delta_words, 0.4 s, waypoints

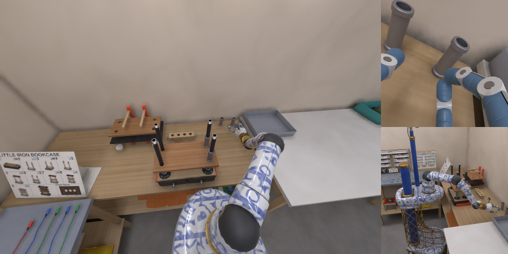R 380 764 757, -7 28 96, 100 1 7, 33, tips 0 -56 147, 7 4 147, -8 4 147. Base. Head -6 46. Camera 1609, 0 72 70, 100 0 0

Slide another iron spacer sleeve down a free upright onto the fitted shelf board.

R up 1 near 1 tipaway 0t500499500i500499500m500500500 B524461500
